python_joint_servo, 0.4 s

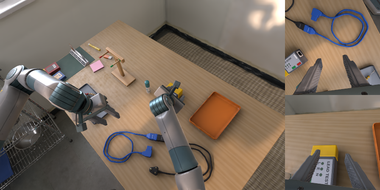R joints 72 17 -67 78 -142 70 70, 868 -40 839, 69 15 -71, -10 -95 -30, 64. L joints 91 32 -72 120 -94 99 -37, 558 96 937, 25 -10 -96, -81 52 -27, 54. Torso joints 557. Camera 451 -275 1588, 35 42 -84, 60 -79 -14
right.servo_j([1.261, 0.293, -1.161, 1.369, -2.480, 1.226, 1.227])
right.gripper.move(0.064)
left.servo_j([1.593, 0.567, -1.255, 2.087, -1.648, 1.728, -0.647])
left.gripper.move(0.054)
torso.move(0.557)

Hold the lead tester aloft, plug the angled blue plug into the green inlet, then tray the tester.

right.servo_j([1.318, 0.191, -1.239, 1.264, -2.507, 1.315, 1.167])
right.gripper.move(0.113)
